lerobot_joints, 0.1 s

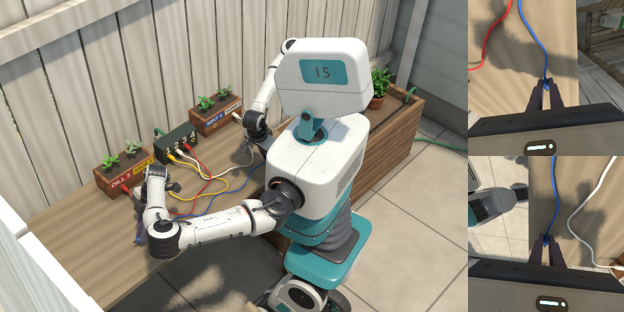R joints 102 27 -111 126 -84 90 18, 299 -164 42, -7 -33 -94, 98 -21 1, 14. L joints 106 59 -116 110 -104 85 -58, 458 371 51, 12 31 -94, -94 34 -1, 14. Torso joints 362. Base. Camera -406 1078 1511, 40 -57 -71, -83 -56 -2
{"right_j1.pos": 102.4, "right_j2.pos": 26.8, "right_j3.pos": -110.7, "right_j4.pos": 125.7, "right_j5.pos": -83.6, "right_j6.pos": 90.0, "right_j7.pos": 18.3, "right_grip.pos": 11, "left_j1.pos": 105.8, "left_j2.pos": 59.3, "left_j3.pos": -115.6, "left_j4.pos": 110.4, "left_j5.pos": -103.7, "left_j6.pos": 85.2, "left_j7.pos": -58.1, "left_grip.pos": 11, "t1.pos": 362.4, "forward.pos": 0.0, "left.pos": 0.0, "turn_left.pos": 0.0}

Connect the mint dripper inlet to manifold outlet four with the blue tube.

{"right_j1.pos": 105.8, "right_j2.pos": 25.7, "right_j3.pos": -108.3, "right_j4.pos": 127.4, "right_j5.pos": -81.8, "right_j6.pos": 93.1, "right_j7.pos": 12.5, "right_grip.pos": 0, "left_j1.pos": 111.4, "left_j2.pos": 59.6, "left_j3.pos": -113.9, "left_j4.pos": 114.6, "left_j5.pos": -101.4, "left_j6.pos": 87.4, "left_j7.pos": -62.9, "left_grip.pos": 0, "t1.pos": 361.8, "forward.pos": -0.2, "left.pos": 0.0, "turn_left.pos": 0.0}
